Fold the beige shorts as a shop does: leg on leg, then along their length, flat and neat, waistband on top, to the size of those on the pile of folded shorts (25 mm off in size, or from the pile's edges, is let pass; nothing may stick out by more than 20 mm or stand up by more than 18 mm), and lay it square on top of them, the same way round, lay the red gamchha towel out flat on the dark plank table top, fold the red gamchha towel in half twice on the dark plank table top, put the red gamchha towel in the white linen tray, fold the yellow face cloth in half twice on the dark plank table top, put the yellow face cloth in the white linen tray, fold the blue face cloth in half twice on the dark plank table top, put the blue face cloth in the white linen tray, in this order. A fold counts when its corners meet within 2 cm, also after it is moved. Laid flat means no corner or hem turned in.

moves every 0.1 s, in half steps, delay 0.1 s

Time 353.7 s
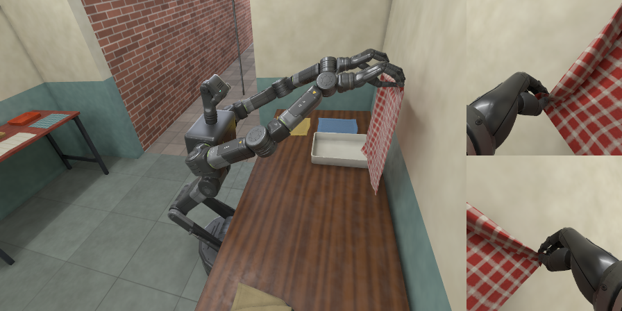C535 R625590453580548465552415501000t517546622i523558626m503552624r488551622l473552609e509628450 L646600520586548481459586531000t515450620i522439626m503442625r487447622l472445609e550635590

B516544500
B515544500
B513537500
B508523499
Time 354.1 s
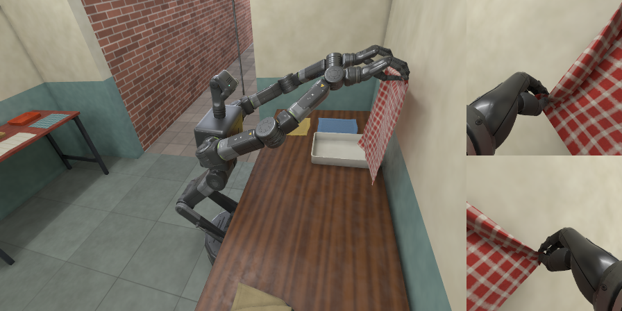C535 R638591469580549465552415502000t517546622i523558626m503552624r488551622l473552609e520628464 L659601536585549481458585531000t515450620i522439626m503442625r487447622l472445609e561635604

hold
hold
hold
hold
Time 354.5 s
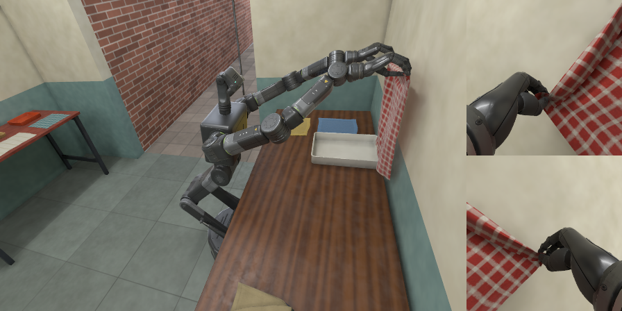C535 R640590472580548465552415501000t517546622i523558626m503552624r488551622l473552609e523628467 L661600539585548481459586531000t515450620i522439626m503442625r487447622l472445609e565635609

hold
hold
L499498504
hold
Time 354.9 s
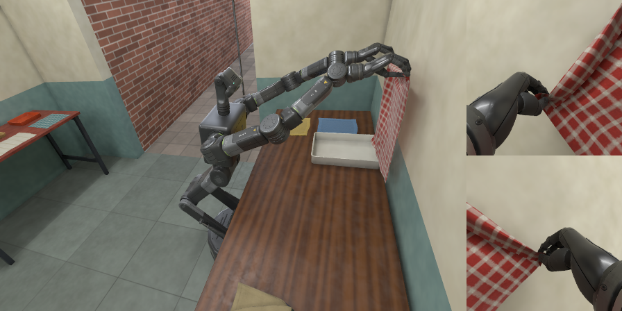C535 R640590473580548465552415502000t517546622i523558626m503552624r488551622l473552609e524628468 L662601540585548481458586531000t515450620i522439626m503442625r487447622l472445609e565635609

hold
hold
hold
hold
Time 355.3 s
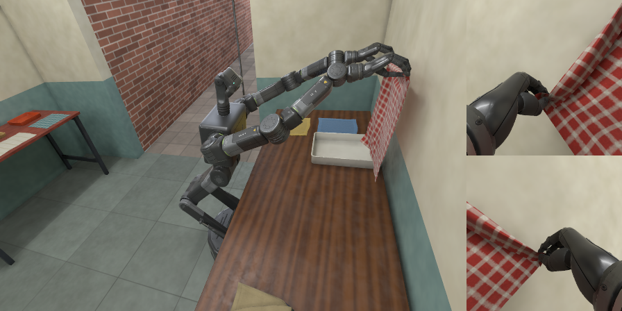C535 R640590472580548465552415501000t517546622i523558626m503552624r488551622l473552609e523628468 L661600539585548481459586531000t515450620i522439626m503442625r487447622l472445609e565635609

hold
hold
R492498496 L495498497
R489502491 L489502493
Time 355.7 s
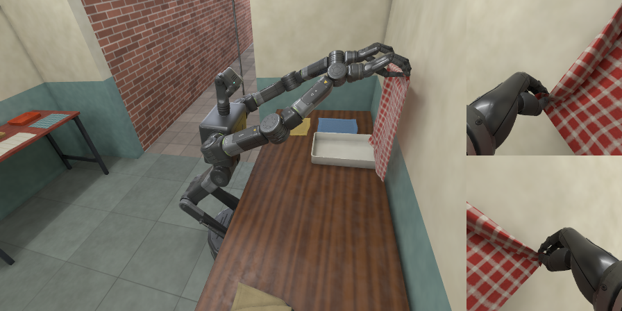C535 R640590472580548465552415501000t517546622i523558626m503552624r488551622l473552609e523628468 L662600539585548481459586531000t515450620i522439626m503442625r487447622l472445609e565635609

R483510487501500502500 L482508489501500502500
R473518490501500504500 L473516488503500503500
R466524492502500506500 L468522492504500505500
R461526498502500506500 L462524500
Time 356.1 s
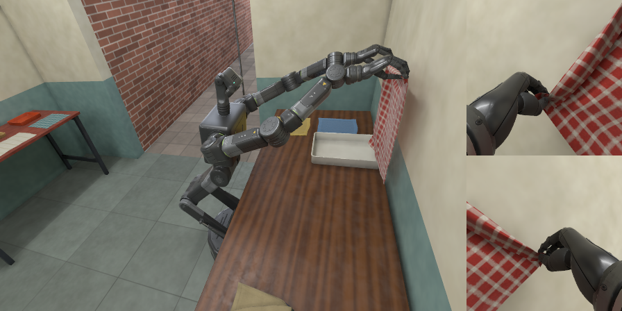C535 R638592471580549465553415501000t517546622i523558626m503552624r488551622l473552609e522630463 L659602538585549481458585532000t515450620i522439626m503442625r487447622l472445609e565636610

R460524505502500506500 L460524505502500506500
R457524510502500506500 L457526510502500506500
R458526512502498506500 L457526510502500506500
R459528509502500506500 L459528511502500506500
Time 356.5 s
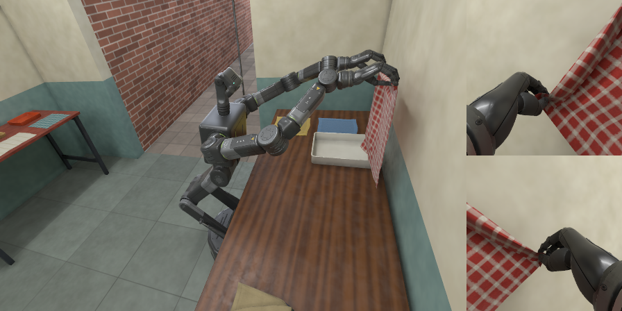C535 R630598471578553465556417500000t517546622i523558626m503552624r488551622l473552609e520634454 L652608538583553482455583533000t515450620i522439626m503442625r487447622l472445609e565639616

R461530511502500506500 L461528511502500506500
R465532509502500506500e487512475 L465532509502500506500e495510529
R465532509502500506500e486510475 L468532511502500506500e493506530
R467532509502500506500 L467532509502500506500
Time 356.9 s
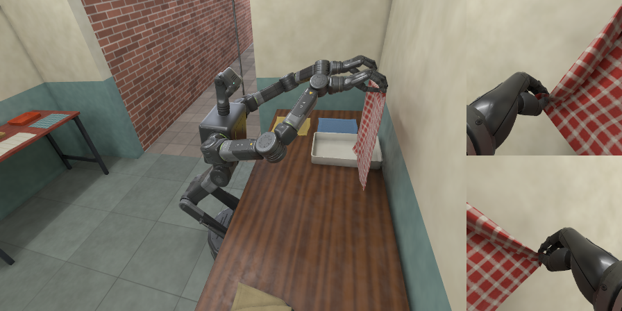C535 R623604474576556466559419499000t517546622i523558626m503552624r488551622l473552609e517637448 L645614541581556483452581534000t515450620i522439626m503442625r487447622l472445609e564641623

R467534509502500506500 L467534509502500506500
R467534509502500506500 L467534509502500506500
R467534509502500506500 L467534509502500506500
R467534509502500506500 L467532509502500506500
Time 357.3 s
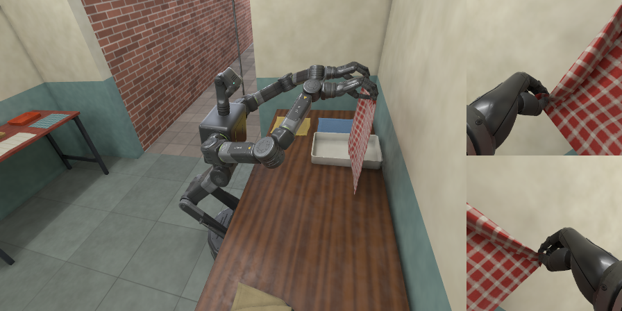C535 R617611475574559467562421498000t517546622i523558626m503552624r488551622l473552609e514640444 L639621543579559483449579535000t515450620i522439626m503442625r487447622l472445609e563644628

R467532509502500506500 L466532507502500506500
R466534507502500508500 L466532507502500506500
R466532505 L464532506502500506500
R463532504502500506500 L464532506502500506500
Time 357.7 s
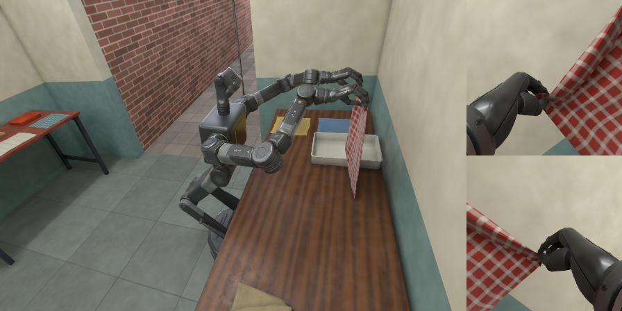C535 R611618477572562468565424498000t517546622i523558626m503552624r488551622l473552609e513643440 L632628544577562484446577535000t515450620i522439626m503442625r487447622l472445609e562646632

R463532504502500506500e486506483 L463534504502500506500
R465532503502500506500 L465534503504500505500
R466532500502500506500 L467532502504500505500
R471528501 L471524501502500506500
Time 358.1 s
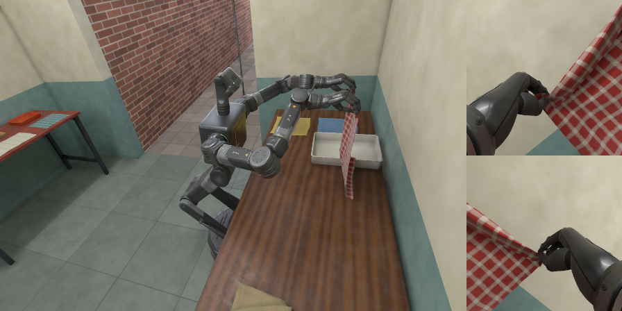C535 R604625478569565468567426497000t517546622i523558626m503552624r488551622l473552609e510645436 L626635545575565485443574536000t515450620i522439626m503442625r487447622l472445609e561649635

R477518501501500504500 L477518501
R485508501 L487508500
R494502500 L494502500
hold
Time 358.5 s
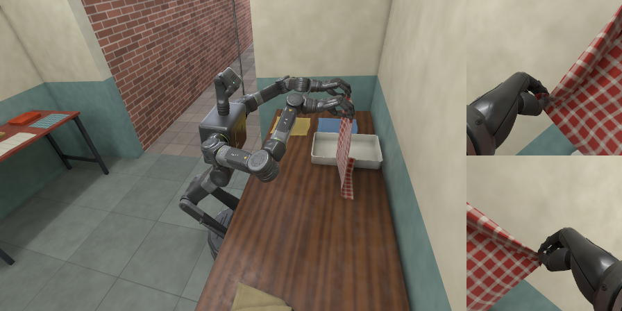C535 R600630478568567469569428496000t517546622i523558626m503552624r488551622l473552609e508647434 L621640546573567485442572537000t515450620i522439626m503442625r487447622l472445609e560650637

hold
hold
hold
hold
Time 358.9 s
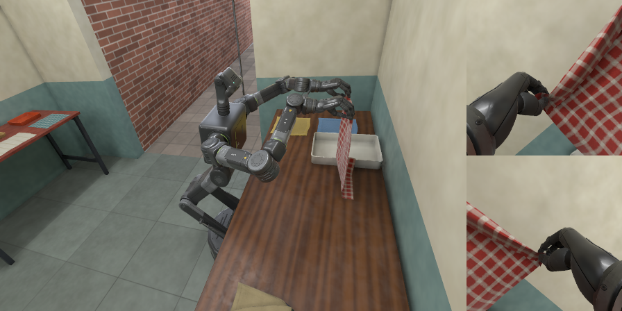C535 R600630478568567469569428496000t517546622i523558626m503552624r488551622l473552609e508647434 L621640546573567485441572537000t515450620i522439626m503442625r487447622l472445609e560650637

hold
hold
hold
R491504497 L492504496501500502500e499494503
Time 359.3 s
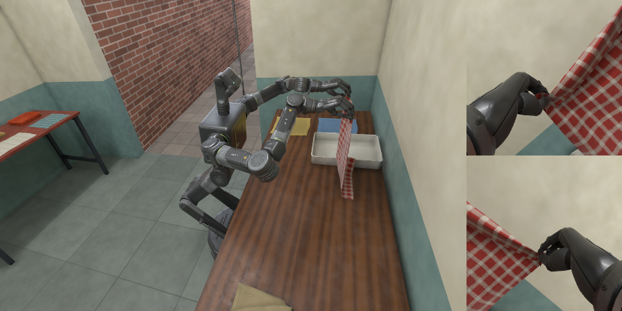C535 R600630478568567469569428496000t517546622i523558626m503552624r488551622l473552609e508647434 L621640546573567485442572537000t515450620i522439626m503442625r487447622l472445609e560650637

R484512490503500501500 L485512492
R476522485 L476522485501502504500
R470524480501500504500 L470526478503502503500
R468526475501500504500 L468528475503500503500
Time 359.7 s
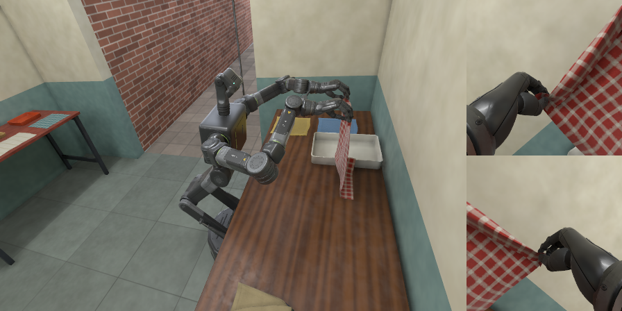C535 R598633477567568470570429495000t517546622i523558626m503552624r488551622l473552609e506649432 L619642544572568485441571537000t515450620i522439626m503442625r487447622l472445609e560650636

R470524472501500504500e468512473 L470524472501500504500
R471524470501500504500e467508475 L471522470501500504500
R471520470501500504500 L471520470501500504500
R472520467501500504500 L472518467501500504500
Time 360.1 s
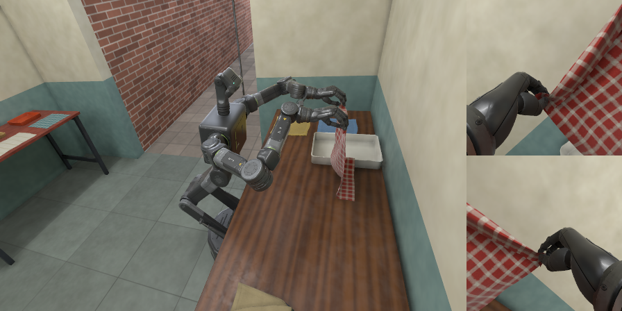C535 R592638472565569470572430495000t517546622i523558626m503552624r488551622l473552609e500651427 L614648539570570486439569538000t515450620i522439626m503442625r487447622l472445609e562650633

R473518463501500504500 L474518464501500504500
R474514460501500504500 L474516460501500504500
R472514461501500504500 L472516461501500504500
R473514463501500504500 L472514461501500504500
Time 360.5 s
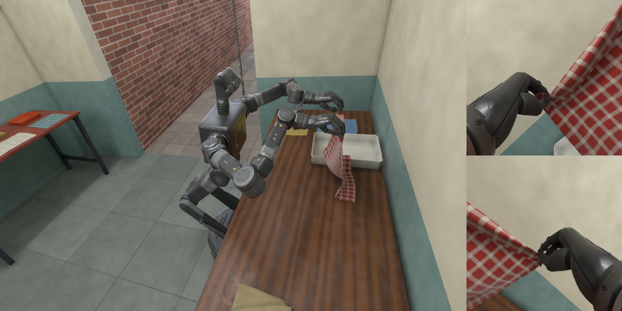C535 R587642465564571471573432494000t517546622i523558626m503552624r488551622l473552609e493654422 L609652532569572487437567539000t515450620i522439626m503442625r487447622l472445609e565650626

R473512463501500504500 L473514463501500504500
R473512463501500504500 L475512462e509490457
R475512462 L475512462501500502500
R475514462501500502500e452506482 L473512463501500502500
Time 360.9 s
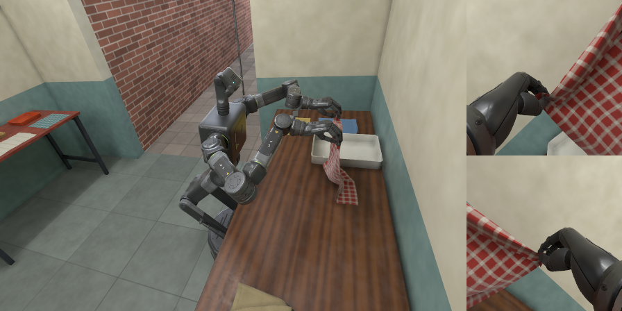C535 R582645457562573471575434494000t517546622i523558626m503552624r488551622l473552609e485657418 L604655524567573487436565540000t515450620i522439626m503442625r487447622l472445609e567650618

R473512463501500502500 L473512463
R474512464 L474512464501500502500
R474512464501500502500 L475512464501500502500
R475510462501500502500 L475512462501500504500
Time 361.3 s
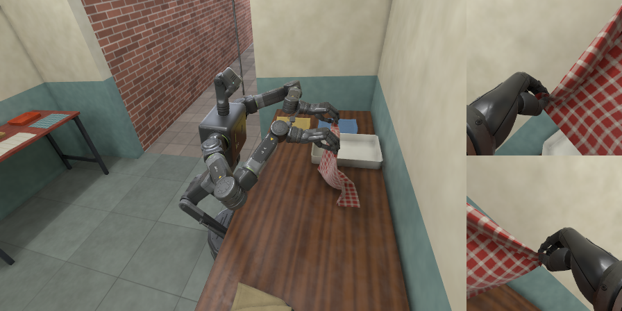C535 R577648449561574472576435493000t517546622i523558626m503552624r488551622l473552609e475658414 L599658516566574488435565540000t515450620i522439626m503442625r487447622l472445609e569649609

R476510464501500504500 L476510464
R479506469 L477508470
R483504480 L483504480
R491500490 L491502490
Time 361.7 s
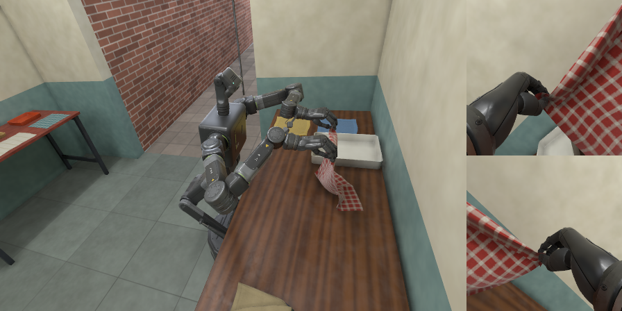C535 R573651441559576472577437493000t517546622i523558626m503552624r488551622l473552609e467660412 L594661508565575488434563540000t515450620i522439626m503442625r487447622l472445609e569650600

hold
hold
hold
hold
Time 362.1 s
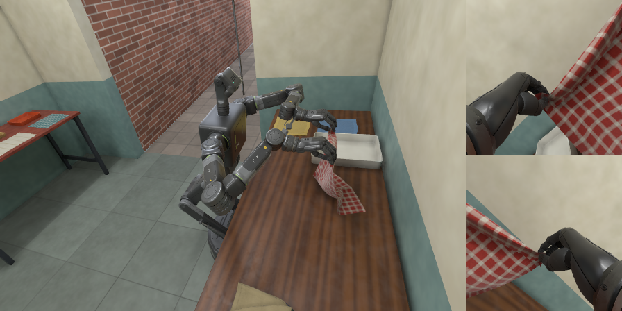C535 R572651440559576472577437493000t517546622i523558626m503552624r488551622l473552609e465660412 L593661507565575488434563540000t515450620i522439626m503442625r487447622l472445609e569650598

hold
hold
R499496504 L500496506
hold
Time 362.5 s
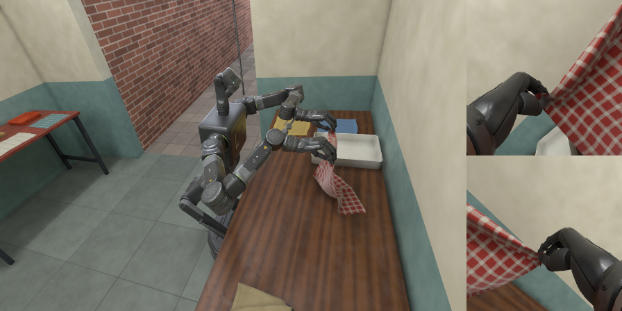C535 R572651440559576472577437493000t517546622i523558626m503552624r488551622l473552609e465660412 L593661507565575488434563540000t515450620i522439626m503442625r487447622l472445609e569650598

hold
L499498503
hold
hold
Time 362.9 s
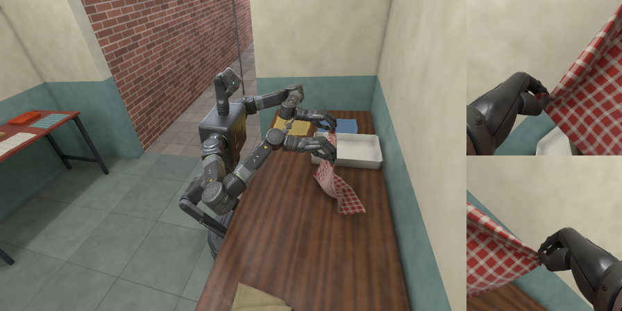C535 R572651440559576472577437493000t517546622i523558626m503552624r488551622l473552609e465660412 L593661507565575488434563540000t515450620i522439626m503442625r487447622l472445609e569650599

hold
hold
hold
R499498504 L499498504
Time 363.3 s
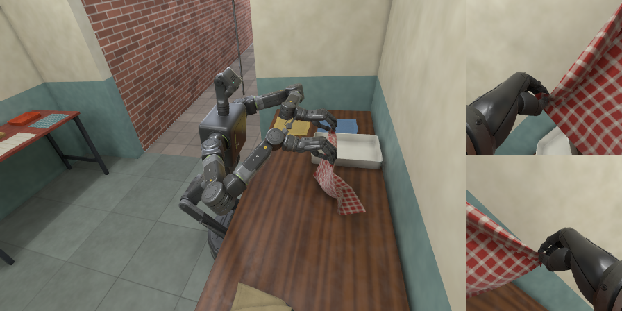C535 R572651440559576472577437493000t517546622i523558626m503552624r488551622l473552609e465660412 L593661507565575488434563540000t515450620i522439626m503442625r487447622l472445609e569650599

R501498504 L501498504 B499500500
R504498505 L504498505 B498499500
R506496504 L506498506 B496498500
R508496506 L508496506 B495497500
R513496506 L512496504e500498506 B494496500
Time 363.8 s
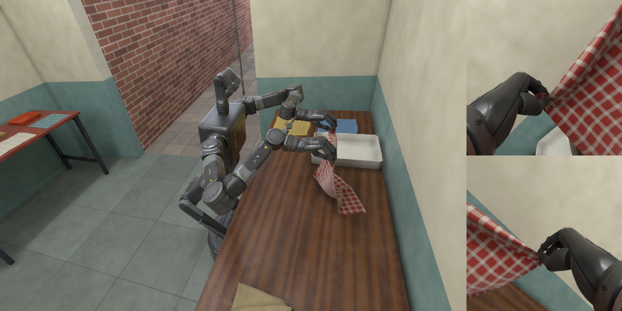C535 R572651440559576472577437493000t517546622i523558626m503552624r488551622l473552609e465660412 L594661508565575488434563540000t515450620i522439626m503442625r487447622l472445609e568650599

R515498508 L515498506e499494509 B493495500
R519498506 L519498506 B492495501
R520496508 L520496508 B491494501
R522498510 L522498510 B491494500
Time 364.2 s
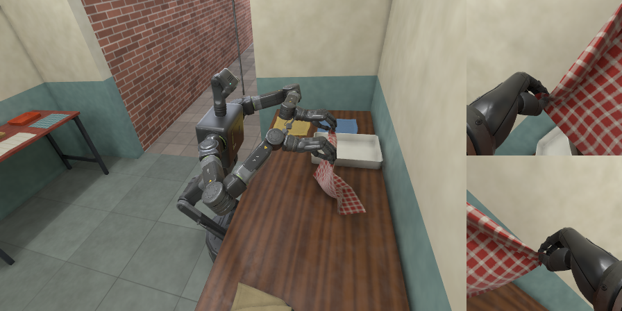C535 R572651440559576472577437493000t517546622i523558626m503552624r488551622l473552609e465660412 L593661507565575488434563540000t515450620i522439626m503442625r487447622l472445609e565649600

R524498509 L525498511 B490493500
R526498508 L527498510 B489493500
R527496510 L528498510 B487492501
R526496510 L528498510 B487492501
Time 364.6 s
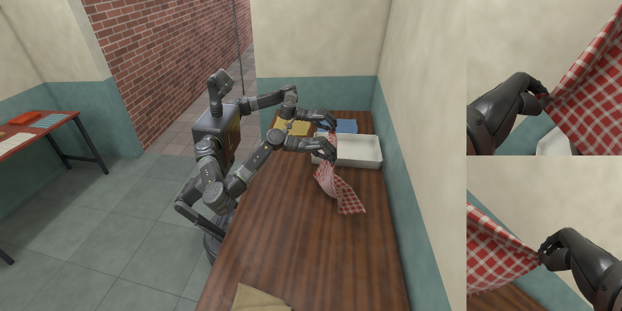C535 R572651440559576472577437493000t517546622i523558626m503552624r488551622l473552609e465660411 L594661507565576488433563540000t515450620i522439626m503442625r487447622l472445609e560651601

R529496512 L529498512 B487492501
R533498512 L532498513 B486491500
R533498512e531494511 L535498512 B486491500
R531496511 L533496510 B486491500
